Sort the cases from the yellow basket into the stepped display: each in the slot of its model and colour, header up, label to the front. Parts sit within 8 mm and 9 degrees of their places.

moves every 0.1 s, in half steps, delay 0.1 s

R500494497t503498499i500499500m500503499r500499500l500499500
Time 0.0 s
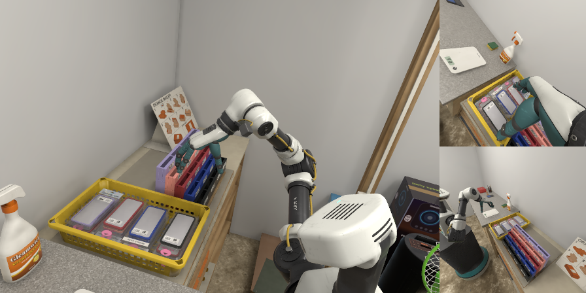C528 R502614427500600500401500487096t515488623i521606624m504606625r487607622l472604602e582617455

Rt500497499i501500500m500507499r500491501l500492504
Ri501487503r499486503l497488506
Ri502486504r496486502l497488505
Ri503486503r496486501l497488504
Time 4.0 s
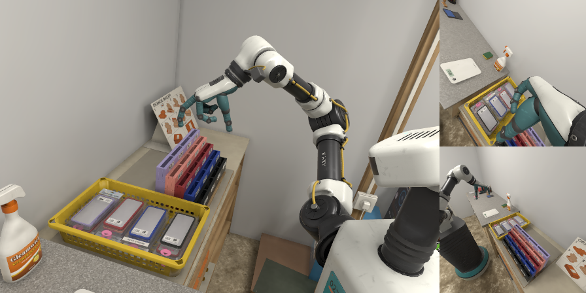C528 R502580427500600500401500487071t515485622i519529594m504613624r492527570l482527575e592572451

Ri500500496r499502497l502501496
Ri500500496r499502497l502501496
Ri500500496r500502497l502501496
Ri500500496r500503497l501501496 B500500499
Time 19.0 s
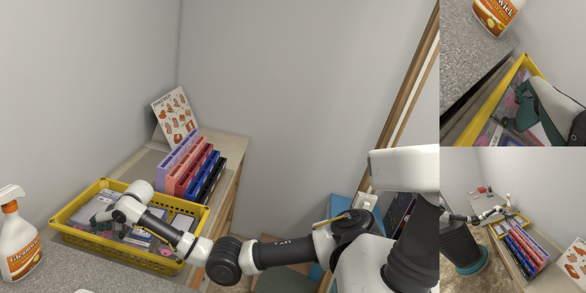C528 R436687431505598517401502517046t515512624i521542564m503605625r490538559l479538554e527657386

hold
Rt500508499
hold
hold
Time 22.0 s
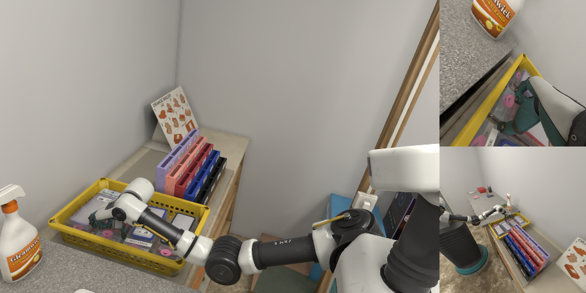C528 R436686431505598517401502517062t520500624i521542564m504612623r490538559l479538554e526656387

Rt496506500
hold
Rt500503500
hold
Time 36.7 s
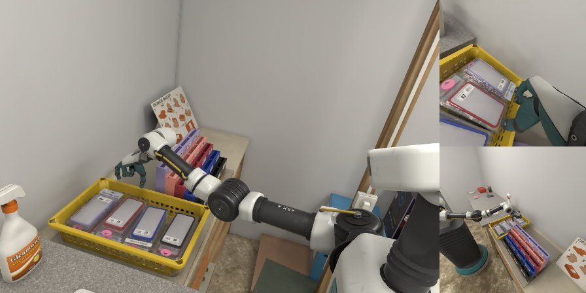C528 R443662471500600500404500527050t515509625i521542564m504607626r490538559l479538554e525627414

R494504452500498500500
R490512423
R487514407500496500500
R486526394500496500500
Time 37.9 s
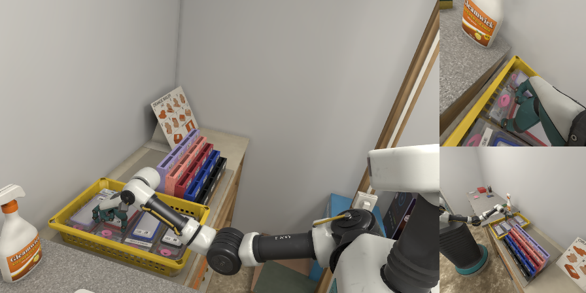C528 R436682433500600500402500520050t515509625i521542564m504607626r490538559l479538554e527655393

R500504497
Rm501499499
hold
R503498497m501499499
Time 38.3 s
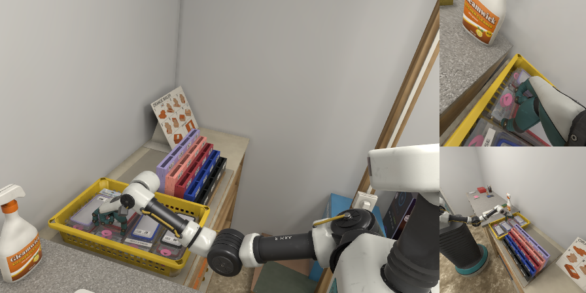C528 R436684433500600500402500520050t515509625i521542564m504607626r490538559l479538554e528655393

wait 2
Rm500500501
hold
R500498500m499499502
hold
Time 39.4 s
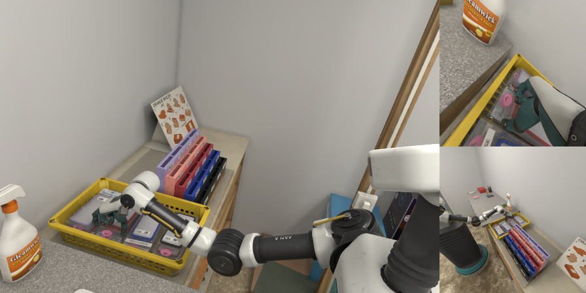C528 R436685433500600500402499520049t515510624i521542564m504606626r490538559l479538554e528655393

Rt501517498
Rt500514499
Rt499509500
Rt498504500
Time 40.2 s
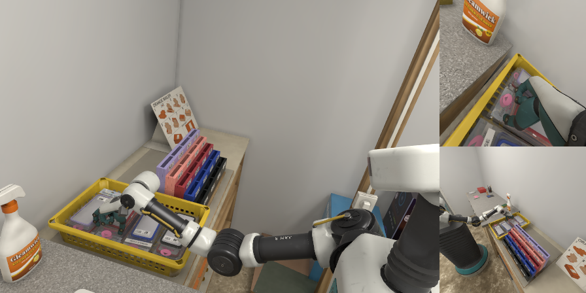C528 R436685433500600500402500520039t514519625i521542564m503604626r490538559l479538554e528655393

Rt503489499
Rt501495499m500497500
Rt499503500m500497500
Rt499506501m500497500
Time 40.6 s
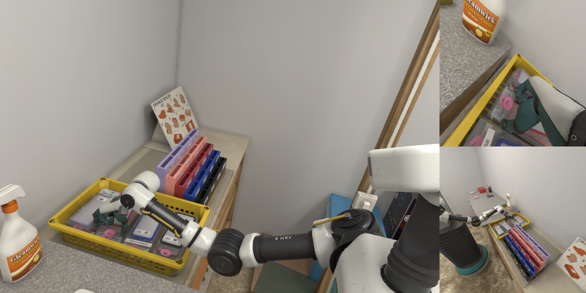C528 R436684433499600500402499520048t517508624i521542564m504599626r490538559l479538554e528655393

Rt499506501m500496500
hold
Rm500497500
hold
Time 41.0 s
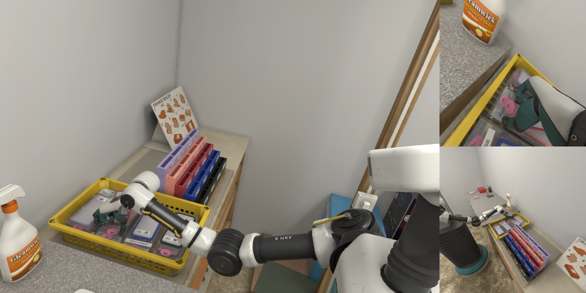C528 R436685433499600500402499520040t515514624i521542564m504595626r490538559l479538554e528655393

Rm500498500
hold
hold
hold
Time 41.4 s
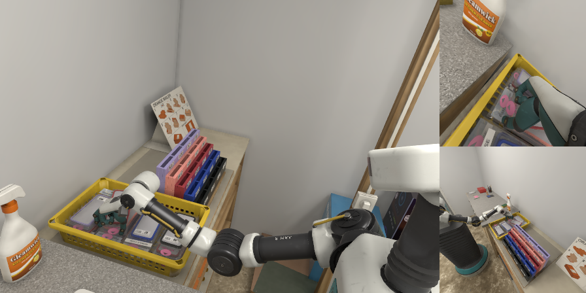C528 R436685433500600500402500520039t515514624i521542564m504594625r490538559l479538554e528655393

Rt500494500m500511499
hold
Rm501511499
Rm501511498
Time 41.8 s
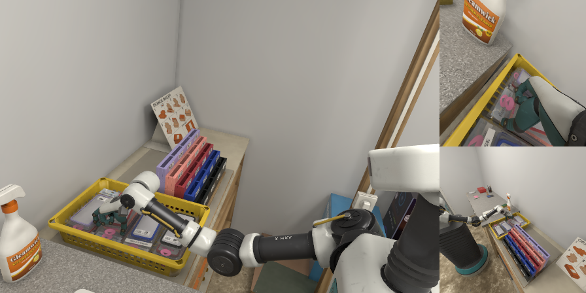C528 R436685433500600500402500520048t515509624i521542564m504603625r490538559l479538554e528655393

Rt500498500m501510498
Rt499498500m500505500
Rt499497500
Rt499497500m499500502
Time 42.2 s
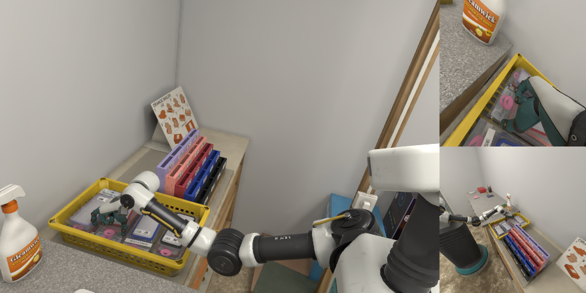C528 R436685433500600500402500520055t515508624i521542564m505613623r490538559l479538554e528655393

hold
Rt500499500
Rt500502500
Rt501503500
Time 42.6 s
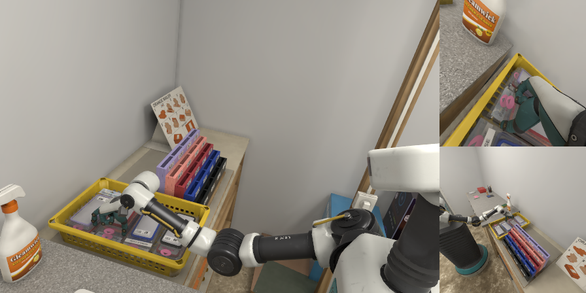C528 R436685433500600500402500520057t514505624i521542564m504613625r490538559l479538554e528655393

Rm500500499
R501486499
R501472499
R501454499
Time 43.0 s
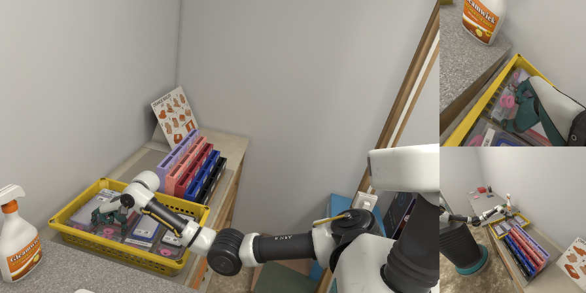C528 R436684433500600500402500520054t515508624i521542564m504613624r490538559l479538554e528655393

R502444496
R503434503
R505428514
R510436542501502501500
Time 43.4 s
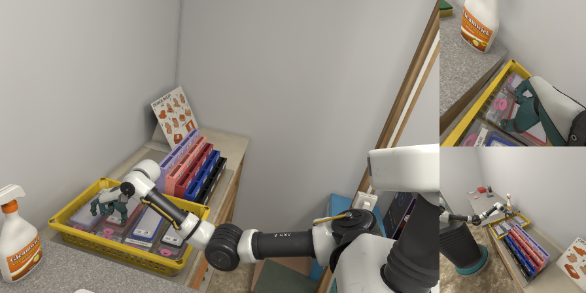C528 R436673434500600500402500520055t515508624i521542564m504613624r490538559l479538554e526652394

R516458572500504500500
R522478596500506500500
R522480606500506500500
R523482600500506500500
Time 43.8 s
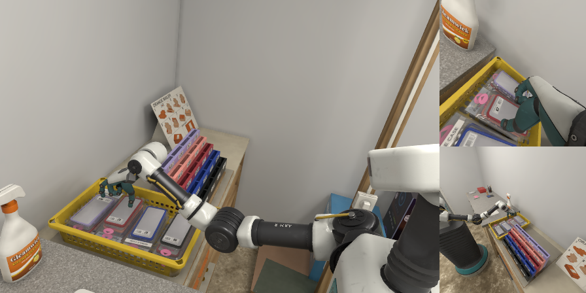C528 R439665449500600500403500523055t515508624i521542564m504613624r490538559l479538554e525644402

R521482589500506500500
R517486570
R514486555503504500500
R509490535
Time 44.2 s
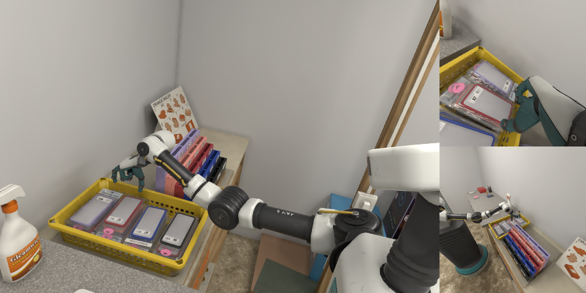C528 R442663467500600500403500526055t515508624i521542564m504613624r490538559l479538554e526633412

R505494514
hold
R503494497
hold
hold
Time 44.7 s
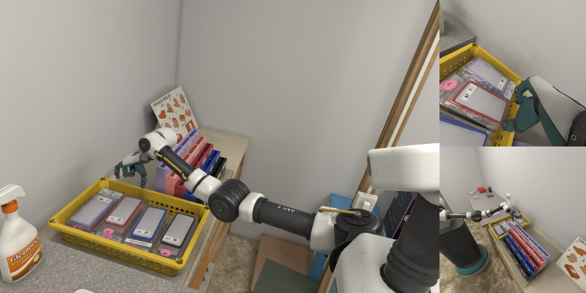C528 R443662471500600501404500527055t515508624i521542564m504613624r490538559l479538554e525628414

hold
hold
R503496495
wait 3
Rt500501500m500493501
hold
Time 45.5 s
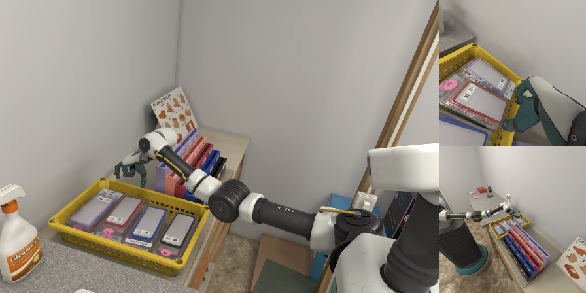C528 R443662471500600501404500527055t515508624i521542564m504613624r490538559l479538554e525628414

hold
Rt500501500
hold
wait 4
R500500476500498500500
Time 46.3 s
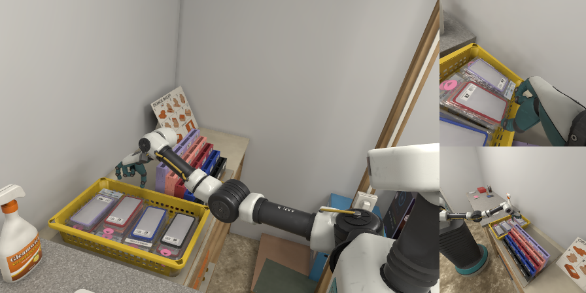C528 R443662471500600501404500527050t515509624i521542564m504606625r490538559l479538554e525628414

R496504453
R490512426500494500500
R485516411500492500500
R483526397500490500500
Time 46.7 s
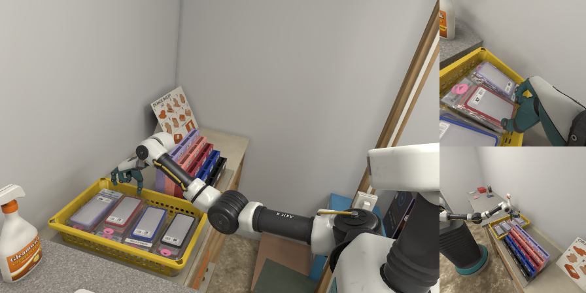C528 R441664461500600501403500524050t515509624i521542564m504606625r490538559l479538554e526636410

R482534396500490500500
R483546403499488501500
R486556416499486501500
R492558443500490500500
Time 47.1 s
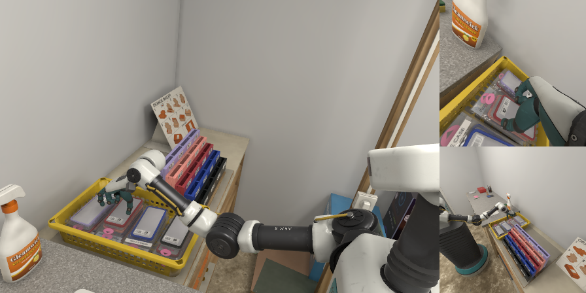C528 R437673441499600500401499516050t515509624i521542564m504606625r490538559l479538554e526648400

R496552469500494500500
R499540487
R502526493500498500500
R502514496
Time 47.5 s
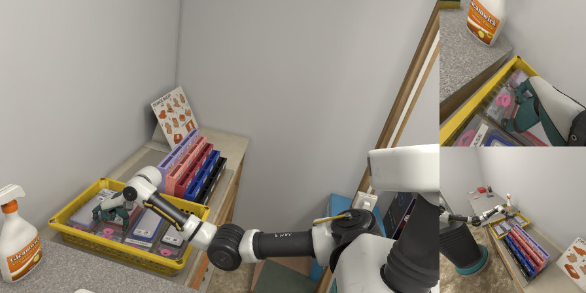C528 R436683435499600500401499512050t515509624i521542564m504606625r490538559l479538554e528653396

R502506496
R501500499
Rm499500501
hold
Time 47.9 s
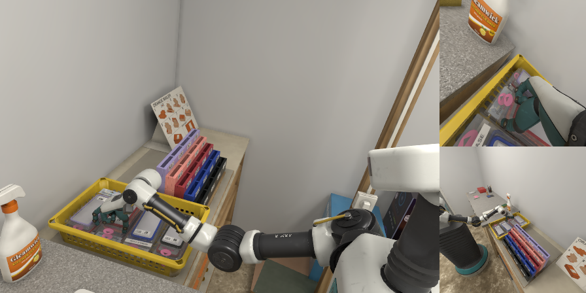C528 R436685435499600500401499512050t515509624i521542564m504607625r490538559l479538554e528654395

Rt499501500
hold
Rt499510499m500489501
Rt500515499
Rt500519498
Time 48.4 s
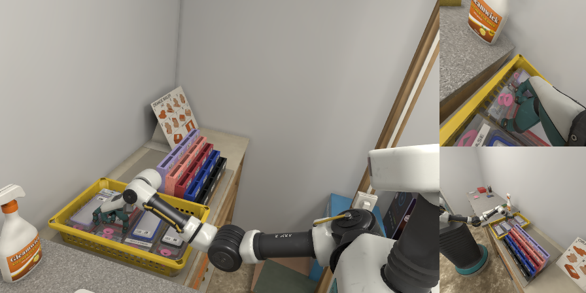C528 R436685435499600500401499512049t515510624i521542564m504607626r490538559l479538554e528654395

Rt501513499
Rt501511499
Rt501506500
Rt501502500
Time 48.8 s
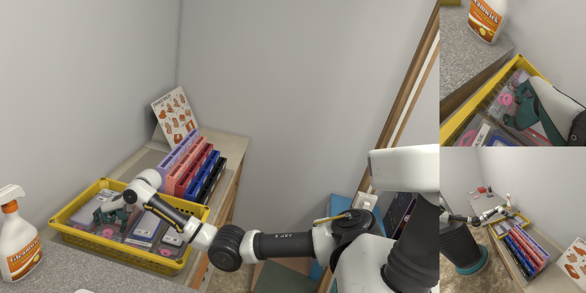C528 R436685435499600500401499512039t515519624i521542564m503604626r490538559l479538554e528654395

hold
hold
hold
Rt499494499m501492500
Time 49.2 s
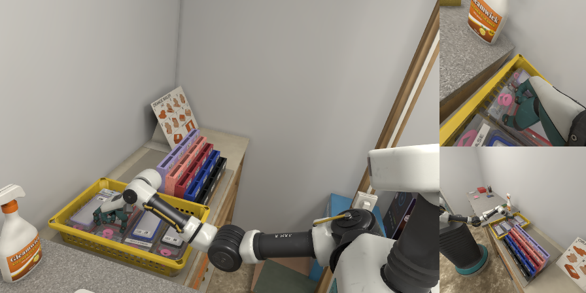C528 R436685435499600500401499512040t516517625i521542564m503603626r490538559l479538554e528654395

Rt498492499
Rt498491498
Rt498496499m500495500
Rt500501500m500496500
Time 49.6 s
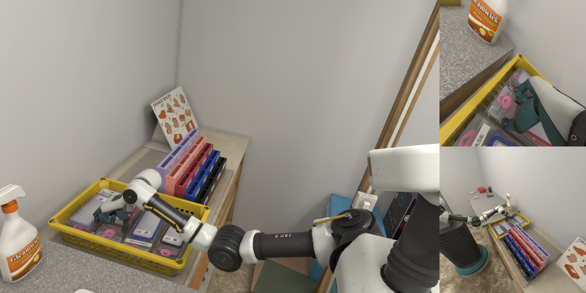C528 R436685435499600500401499512044t514510624i521542564m504597626r490538559l479538554e528654395

Rt501505501m500496500
Rt502506501m500496500
Rt501504501
hold
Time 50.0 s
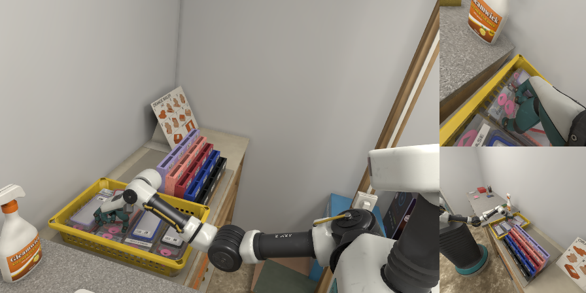C528 R436685435499600500401499512040t514512624i521542564m505593625r490538559l479538554e528654395

hold
hold
Rt500494500m500505500
Rm500511500
hold
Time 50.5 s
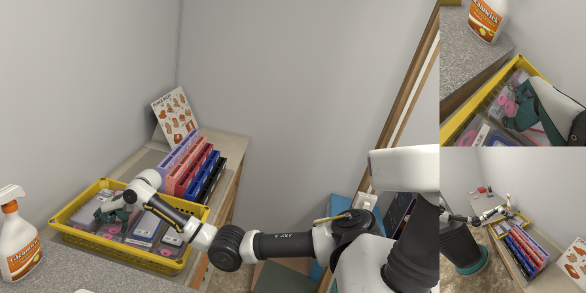C528 R436685435499600500401499512041t515512625i521542564m505594625r490538559l479538554e528654395

Rm501511499
Rm501511498
Rt500498500
Rt500497500m500505500
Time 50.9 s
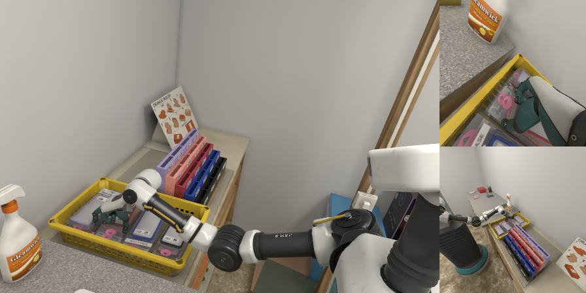C528 R436685435500600500401500512052t515508624i521542564m505609624r490538559l479538554e528654395

Rt501496500m499502501
Rt501496500
hold
Rt501500500
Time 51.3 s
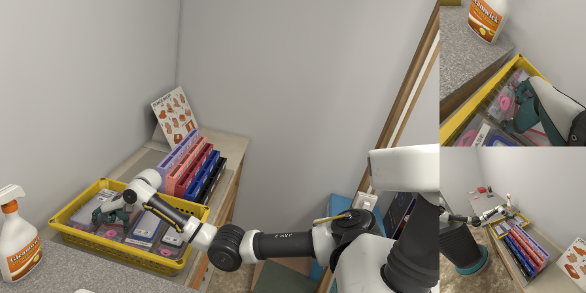C528 R436685435500600500401500512057t515505624i521542564m505613625r490538559l479538554e528654395

Rt500503500
Rt500506500
Rt499508500
Rt499508500
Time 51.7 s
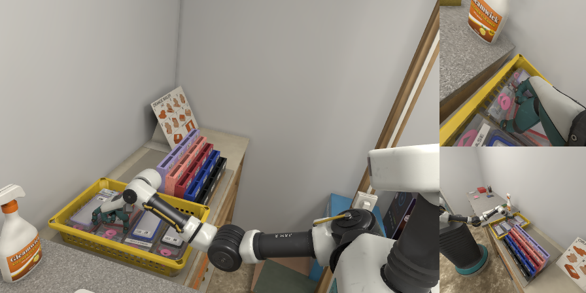C528 R436685435500600500401500512055t515507624i521542564m505613625r490538559l479538554e528654395

R501498499
Rt499501500
Rt499497500
Rt500494500
